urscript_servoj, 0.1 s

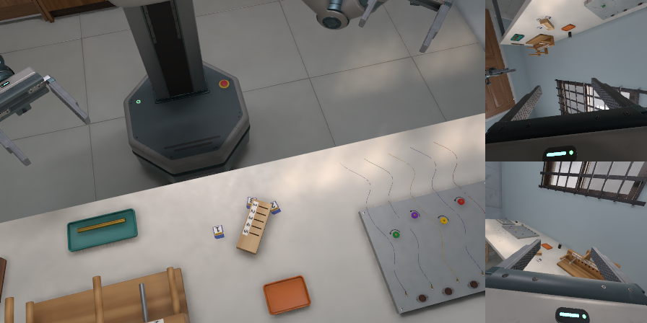R joints 30 78 -37 142 6 -26 -115, 567 -241 288, 83 55 -7, 56 -82 13, 128. L joints 15 40 50 110 -76 89 -29, 508 493 325, 73 -68 -7, 68 73 -4, 128. Torso joints 655. Camera 1028 42 974, -42 9 -90, 24 97 -1
servoj([0.5255, 1.3579, -0.6489, 2.4833, 0.1128, -0.4617, -2.0153]) # right
rq_move(0) # right
servoj([0.2601, 0.6905, 0.8671, 1.9276, -1.3187, 1.5612, -0.4978]) # left
rq_move(0) # left
set_torso([0.655])

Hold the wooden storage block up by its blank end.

servoj([0.5287, 1.3584, -0.6506, 2.4823, 0.1170, -0.4611, -2.0174]) # right
rq_move(28) # right
servoj([0.2606, 0.6908, 0.8658, 1.9280, -1.3195, 1.5607, -0.4964]) # left
rq_move(20) # left
